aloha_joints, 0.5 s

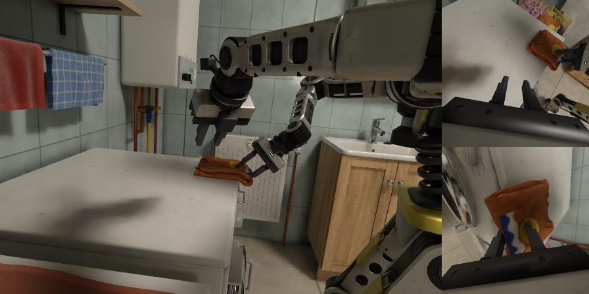R joints 86 17 -121 111 -161 62 14, 459 14 859, 68 28 -68, 63 26 73, 42. L joints 87 90 -88 121 -83 50 -12, 431 303 1007, 49 -41 -77, -64 -77 0, 30. Torso joints 417. Base. Camera 140 801 1120, 45 -87 -22, -88 -48 8
[1.524, 1.565, -1.538, 2.106, -1.445, 0.873, -0.206, 0.27, 1.509, 0.305, -2.116, 1.941, -2.802, 1.076, 0.236, 0.38, 0.417, 0.000, 0.000, 0.000]

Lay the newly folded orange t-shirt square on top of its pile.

[1.524, 1.565, -1.538, 2.106, -1.445, 0.873, -0.207, 0.27, 1.528, 0.300, -2.102, 1.926, -2.768, 1.061, 0.216, 0.16, 0.417, 0.000, 0.000, 0.000]
